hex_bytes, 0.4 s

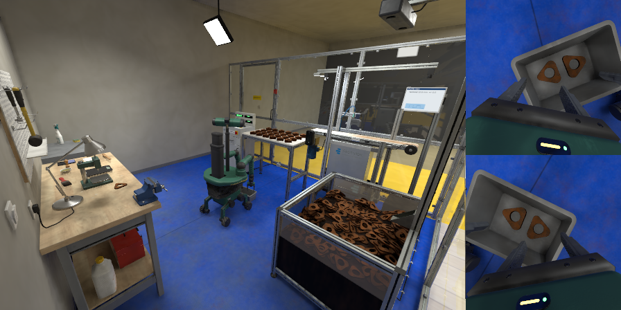R 269 1483 2621, 1 99 17, 100 0 -4, 82. L 132 1483 2739, 17 98 5, 25 0 -97, 81. Base. Camera 1647, 0 33 94, 100 0 0

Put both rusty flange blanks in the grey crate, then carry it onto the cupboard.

7608D77F27757FDB6358B7667217F58828004F1582800800800
